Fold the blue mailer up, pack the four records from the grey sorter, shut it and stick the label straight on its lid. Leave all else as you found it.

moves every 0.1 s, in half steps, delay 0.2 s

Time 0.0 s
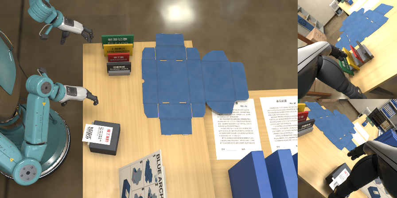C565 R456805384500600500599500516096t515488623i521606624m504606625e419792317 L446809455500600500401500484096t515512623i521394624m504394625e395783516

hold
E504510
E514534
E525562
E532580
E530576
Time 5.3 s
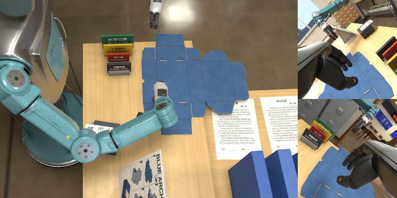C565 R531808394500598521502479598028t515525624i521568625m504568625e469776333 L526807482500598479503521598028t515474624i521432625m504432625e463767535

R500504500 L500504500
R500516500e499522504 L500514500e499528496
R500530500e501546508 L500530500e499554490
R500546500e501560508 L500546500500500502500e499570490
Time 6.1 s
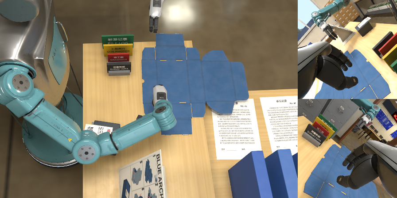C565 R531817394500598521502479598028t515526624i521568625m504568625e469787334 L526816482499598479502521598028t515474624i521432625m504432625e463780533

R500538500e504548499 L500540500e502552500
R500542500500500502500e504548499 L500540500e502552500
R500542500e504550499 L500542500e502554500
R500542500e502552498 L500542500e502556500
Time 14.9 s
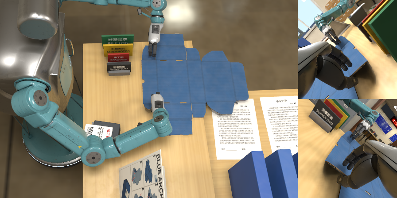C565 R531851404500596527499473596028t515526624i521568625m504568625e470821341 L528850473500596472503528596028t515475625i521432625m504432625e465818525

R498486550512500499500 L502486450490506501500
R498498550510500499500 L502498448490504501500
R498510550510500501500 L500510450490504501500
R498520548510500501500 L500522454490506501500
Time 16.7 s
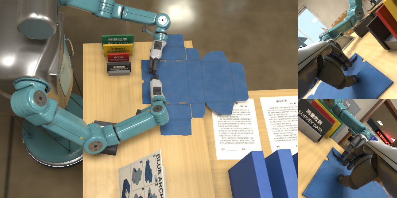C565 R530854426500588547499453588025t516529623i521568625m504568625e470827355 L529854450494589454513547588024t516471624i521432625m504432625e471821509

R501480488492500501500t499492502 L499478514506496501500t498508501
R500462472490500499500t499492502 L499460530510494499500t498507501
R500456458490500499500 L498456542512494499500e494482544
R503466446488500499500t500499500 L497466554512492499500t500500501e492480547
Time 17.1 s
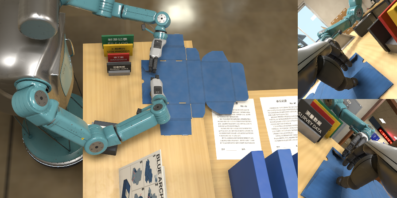C565 R530851425499590543499457590031t515522625i521568625m504568625e471826354 L529851452495590457511543589031t514478625i521432625m504432625e470822511

R503474444488500501500t501504499 L499474556510494499500t502496500
R502472452490500501500t501505499 L498472548508496499500t502495499
R501466466488500501500t501504499 L499464534512492499500
R502456480476498500500 L500456520524486500500
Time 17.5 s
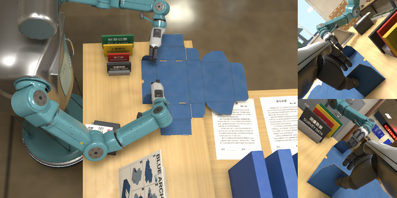C565 R531844414500594535499465594031t515522625i521568625m504568625e472822346 L528844463498593465507536593031t514478625i521432625m504432625e468818520

R501460492474500500500 L501460508526486498500
R500476498484500501500t500501500 L502478502516492499500
hold
hold
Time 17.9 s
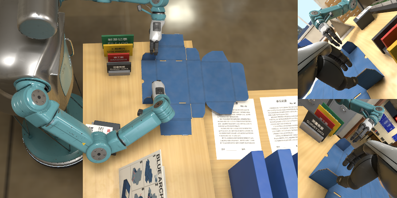C565 R531836410500598521499479598028t515525624i521568625m504568625e476817343 L528836467501598479499521598028t515475624i521432625m504432625e468814525

hold
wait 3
L498502498
hold
hold
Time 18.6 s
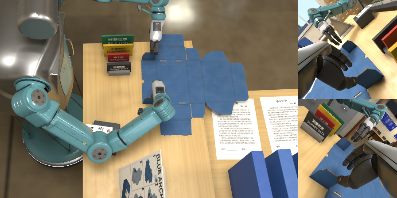C565 R531836410499598520499480598028t515525624i521568625m504568625e476816343 L529836467501598479499521598028t515475624i521432625m504432625e469813526

hold
Re503490488
Re507476470
Re509464463
Re511458463
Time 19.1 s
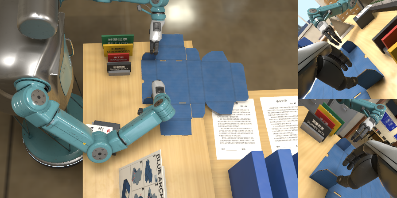C565 R531836410499598520499480598028t515525624i521568625m504568625e477815343 L528836467501598479499521598028t515475624i521432625m504432625e469813526

Re511456465
Re511456469
Re510456473
Re510456477
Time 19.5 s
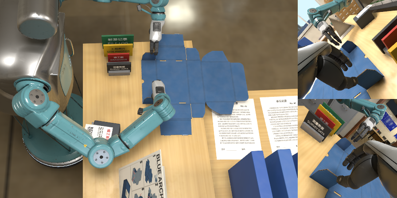C565 R531836410500598520499480598028t515525624i521568625m504568625e479807335 L528836467501598479499521598028t515475624i521432625m504432625e469814526

hold
hold
R500500500
hold
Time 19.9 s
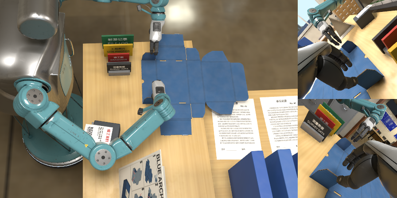C565 R531836410500598520499480598028t515525624i521568625m504568625e481799331 L528836467501598479499521598028t515475624i521432625m504432625e469814526

hold
R493500513500516500500 L523498484506482503500t500506500i500494500m500494500
R487500529500532500500e488496481 L549498466512464503500t500512500i500488500m500488500
R483502537500542500500 L568498452516450505500t500516500i500484500m500484500
R480502540500546498500 L577500448518444506500t500516500i500484500m500484500
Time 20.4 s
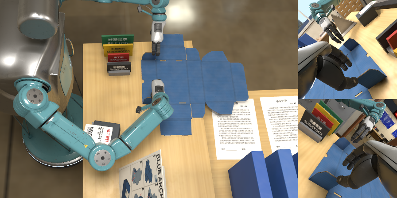C565 R530836412501598520506480598028t515525624i521568625m504568625e480799330 L532836465501598482490518598034t515478624i521429625m504429625e469813525

R478504542500548498500 L583502445518442504500i500490500
R476506542502548500500 L581508447516444503500
R479512538502550500500 L566528456512458501500
R481520534500550500500 L547548468508474501500
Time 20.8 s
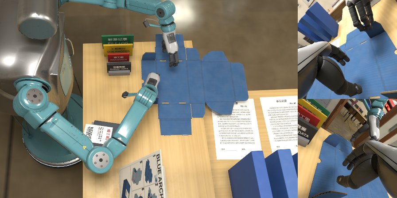C565 R526837420508598518538480591028t515525624i521568625m504568625e478799327 L548836455501600495453505588068t515494624i521412626m504411625e478810515

R483526533500552500500 L532560479504488498500
R483532529502552498500 L521562486502494498500
R484536525502550498500 L515562489
R486536523500548498500 L513554489
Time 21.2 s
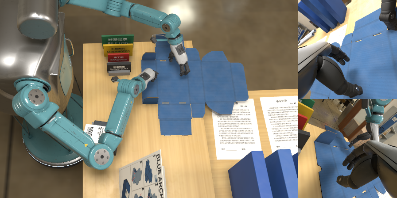C565 R522841427514598515567480571028t515525624i521568625m504568625e477807332 L557846449500600500439500579070t515496624i521411626m504411625e482809504

R488538517498544500500 L509544493
R493540511500536500500 L502532496
R495540506500526500500 L500524500
R498538502498518500500 L500518500
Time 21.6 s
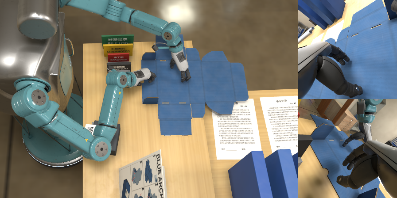C565 R519849431518598510587479545028t515525624i521568625m504568625e473819343 L559857447500600500439500579070t515496624i521411626m504411625e482811499

R500534500498512500500 L500522502
R502526500 L498526502
R502516500 L498528504
R504506500 Li500499500m500497501
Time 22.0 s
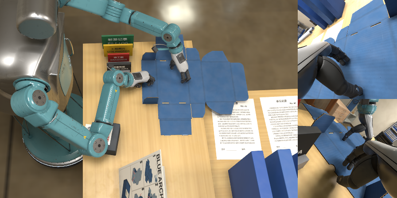C565 R519856431519598507592479534028t515525624i521568625m504568625e470824348 L559858447501600500439501579070t515497624i521412625m504413625e482811498

R504504500500500500500 Lt500498501
Lt500497501i500498500m500496501
hold
R508504499 Lm499495501
R516504499t500499500e508494497 Lt500496500
R522504498e512492499 Lm499494501
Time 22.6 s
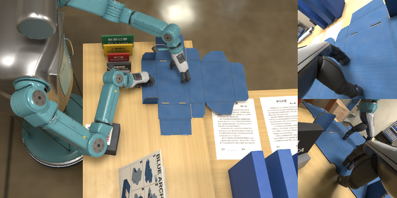C565 R519857431519598507592479534028t515526624i521568625m504568625e469825348 L559858447501600500439501579070t515497625i521411626m504413625e482811498

R524502498e510492501 L498528504t501496500i500498500
R520496498 Lm499494501
R514486499 Lm499493501
R512474501t499502500
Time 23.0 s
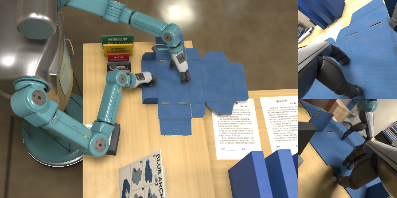C565 R522857431519598507592480534029t516524624i521568625m504568625e471824348 L559858447501600500439501579070t515497624i521411626m504412625e482811498

R516464501t499504500 Lt501495501
R518464502 Lm499493501
R524464500500500502500t500501500
R530468501497500508500
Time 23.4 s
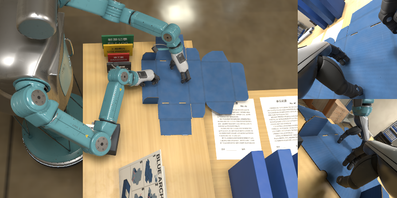C565 R525851431520598507592479534028t515525625i521568625m504568625e473822349 L559858447501600500439501579071t515497624i521410626m504411625e482811498

R536472503495500514500 Li500499499
R540478503494500518500 Lt500497500i500499500m500496501
R542482504494500518500 Lt500494500i500503500m500500501
R546488502492500519500 Lt500490500i500506501m500502500
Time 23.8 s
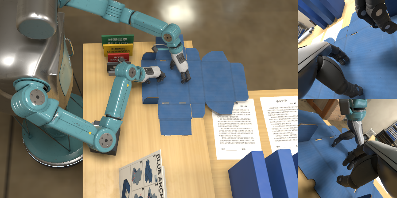C565 R530844431513599505593486534027t515526625i521568625m504568625e478817352 L559858447501600500439500579071t515497625i521410625m504411625e482811498

R546492502492500519500 Lm500502500
R544496502494500518500e528466528 Lt500491500m500501500
R538502501495500516500e522470526 Lt500493500i500503500
R530504501497500510500 Lt500494500i500502500
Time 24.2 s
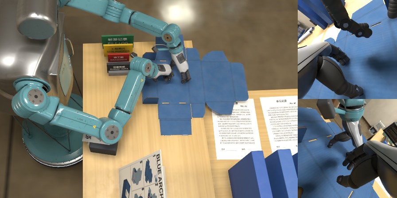C565 R538842432499600500594501535027t515526625i521568625m504568625e484811358 L559858447501600500439501579071t515498624i521411626m504412625e482811498

R516502501500500504500 Lt500495501m500500501
Li500501500
Lt500495501m500499501
Lt500496500
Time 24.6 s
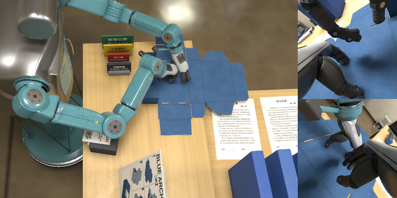C565 R543842432493600498593507535027t515526625i521568625m504568625e487807362 L560858447501600500439501579071t515498624i521412625m504413625e482811498

hold
Lm500499500
R504504500
R504506500
R504504500
hold
Lt500497501i500501500
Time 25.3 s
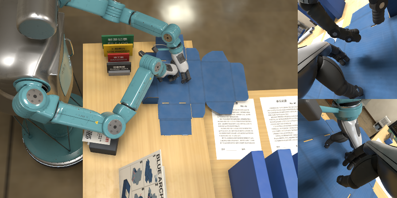C565 R543842432494600498594507535027t515526625i521568625m504568625e487807362 L560858447501600500439501579071t515498624i521411625m504412625e482811498

Lm500499501
R498504500 Li500500501
R472508498503500492500
R444516497506500482500
R422524495508500475500 Lt500494500i500502499m500499500
